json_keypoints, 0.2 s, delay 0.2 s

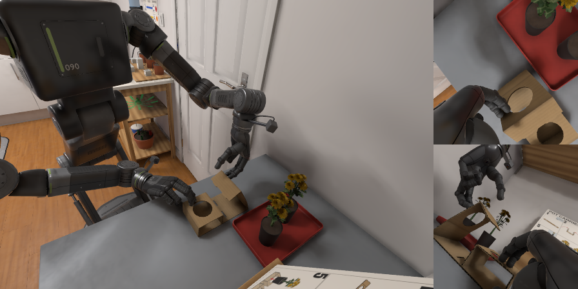R 462 39 818, 75 22 -62, 59 18 78, 36, tips 15 21 124, 24 72 125, 6 72 125, -10 41 66, -21 39 60. L 508 158 908, -17 -75 -64, -21 -61 76, 57, tips 15 -10 124, 24 -83 125, 6 -83 125, -10 -41 66, -22 -39 60. Base. Camera 775 -229 1339, -51 64 -58, 75 66 6
{"right": {"points": [371.4, 11.9, 892.7, 445.2, 33.7, 796.6, 478.1, 43.8, 840.2], "thumb": [14.6, 21.4, 124.2], "index": [23.6, 71.9, 125.5], "middle": [6.3, 72.1, 125.1], "ring": [-9.7, 40.5, 65.8], "little": [-21.4, 39.4, 59.9]}, "left": {"points": [527.8, 247.7, 985.7, 499.5, 134.5, 938.1, 515.7, 181.8, 878.9], "thumb": [14.8, -10.3, 124.1], "index": [23.6, -82.6, 125.3], "middle": [6.2, -82.9, 125.2], "ring": [-9.9, -40.5, 66.1], "little": [-21.6, -38.7, 59.6]}, "base": [0.0, 0.0, 0.000]}

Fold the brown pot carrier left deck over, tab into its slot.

{"right": {"points": [371.9, 10.6, 884.1, 447.3, 33.0, 791.2, 472.4, 40.7, 822.4], "thumb": [14.7, 21.4, 124.2], "index": [24.3, 71.2, 124.8], "middle": [6.3, 54.0, 120.1], "little": [-21.2, 39.4, 60.0]}, "left": {"points": [521.8, 222.3, 968.5, 493.3, 108.7, 921.6, 509.5, 156.0, 861.9], "index": [23.3, -83.1, 125.3], "middle": [6.3, -83.7, 125.2], "ring": [-9.9, -40.6, 66.4], "little": [-21.2, -39.4, 60.0]}, "base": [-0.1, -0.1, 0.000]}
